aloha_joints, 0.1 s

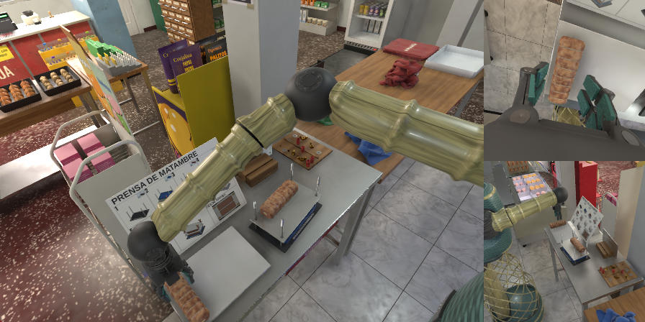R joints 98 -7 62 82 104 63 -96, 660 294 979, -2 -1 -100, -1 -100 1, 64. Torso joints 825. Base. Camera 275 301 1722, 59 -43 -69, -65 -76 -8
[1.703, -0.115, 1.080, 1.433, 1.812, 1.101, -1.682, 0.58, 0.825, 0.000, 0.000, 0.000]

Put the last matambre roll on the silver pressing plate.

[1.686, -0.120, 1.067, 1.428, 1.788, 1.081, -1.689, 0.58, 0.825, 0.000, 0.000, 0.000]
